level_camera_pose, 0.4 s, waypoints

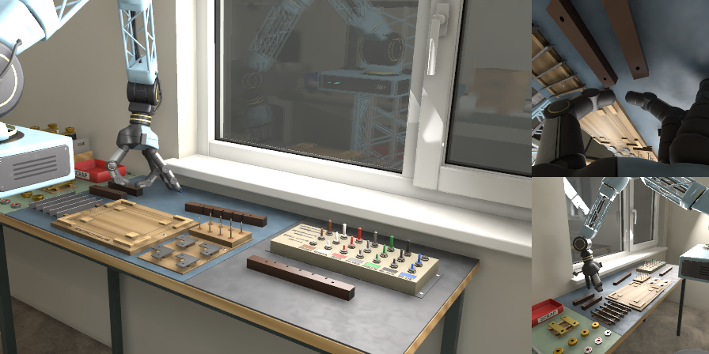R -372 468 1511, -10 95 -28, 88 22 42, 15, tips 0 -20 158, 30 125 156, 0 18 161, -30 124 157. Camera 509, 1 27 96, 100 -2 0
R407617628490595472588522542015t500500500i500500500m500500500r500500500

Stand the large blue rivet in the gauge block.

R406614627489595471588522541015i500499501
